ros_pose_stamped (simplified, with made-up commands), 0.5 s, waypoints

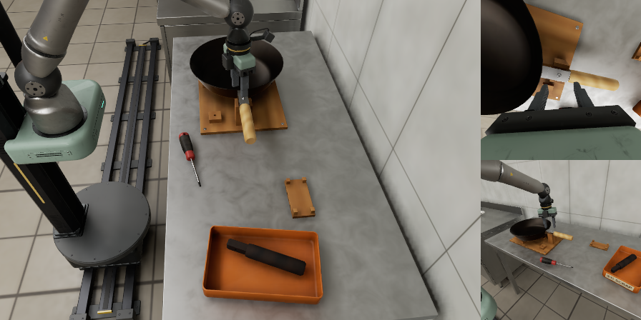R 608 -49 151, 1 -6 -100, 34 -94 6, 50. Base. Camera 519 -884 801, 7 65 -76, 99 -10 0
pose: {position: {x: 0.6076, y: -0.0490, z: 0.1513}, orientation: {x: 0.985, y: 0.171, z: 0.002, w: 0.029}}
gripper: {position: 0.0501}
base: {forward: 0.0000, left: 0.0000, turn_left: 0.000}

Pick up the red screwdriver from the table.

pose: {position: {x: 0.5589, y: -0.0629, z: 0.1511}, orientation: {x: 0.736, y: 0.666, z: -0.060, w: 0.102}}
base: {forward: 0.0000, left: -0.0001, turn_left: 0.000}
